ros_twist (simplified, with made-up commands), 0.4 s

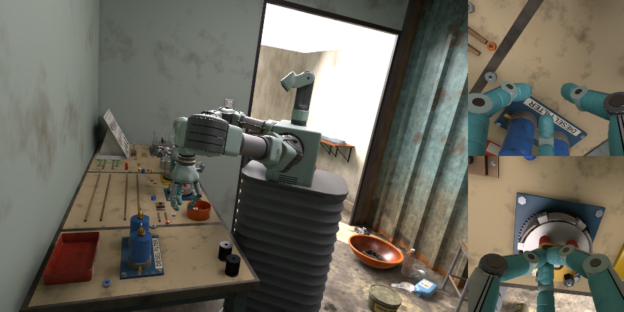R 529 -15 97, 0 0 -100, 26 -97 0, 0, tips 0 -7 144, 7 4 145, -8 4 144. L 350 308 127, 0 0 -100, -97 -25 0, 37, tips 0 27 147, 23 -13 147, -23 -13 147. Base. Camera -29 1157 550, 24 -94 -24, -95 -28 13

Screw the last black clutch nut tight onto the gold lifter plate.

right_twist: {linear: {x: 0.000, y: 0.001, z: 0.000}, angular: {x: 0.01, y: 0.02, z: -2.03}}
right_gripper: {position: 0.010}
right_thumb: {thumb_x: 0.000, thumb_y: 0.000, thumb_z: 0.000}
right_index: {index_x: 0.000, index_y: 0.000, index_z: 0.000}
right_middle: {middle_x: 0.000, middle_y: 0.000, middle_z: 0.000}
left_twist: {linear: {x: 0.000, y: 0.000, z: 0.000}, angular: {x: 0.00, y: 0.00, z: 0.00}}
left_gripper: {position: 0.038}
left_thumb: {thumb_x: 0.000, thumb_y: 0.000, thumb_z: 0.000}
left_index: {index_x: 0.000, index_y: 0.000, index_z: 0.000}
left_middle: {middle_x: 0.000, middle_y: 0.000, middle_z: 0.000}
cmd_vel: {linear: {x: 0.000, y: 0.000}, angular: {z: 0.000}}
